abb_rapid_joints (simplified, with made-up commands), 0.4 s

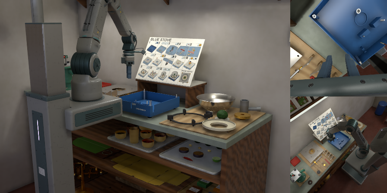R joints -22 25 -6 113 2 47 53, 483 129 181, -6 -4 -100, -61 -79 7, 30. Torso joints 517. Base. Camera -882 -1181 508, 74 64 -23, 65 -76 0
MoveAbsJ [-22.1,25.0,-5.7,112.6,1.8,46.7,53.4], v10, fine, tool0;
g_MoveTo 30.4;
Set_torso [517.4];
Set_base [0.0,0.0,0.0];

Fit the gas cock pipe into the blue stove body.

MoveAbsJ [-34.7,35.4,-7.2,100.6,6.8,50.1,80.1], v400, fine, tool0;
Set_base [-0.1,0.0,0.0];
